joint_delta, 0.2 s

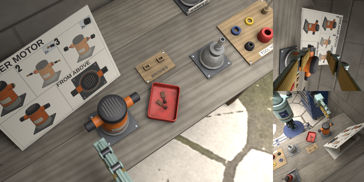R joints -54 45 133 54 -75 88, 683 457 191, 97 2 -24, 24 1 97, 60. Torso joints 148. Base. Camera 536 493 1059, 27 -22 -94, -55 -83 4

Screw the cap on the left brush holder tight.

done
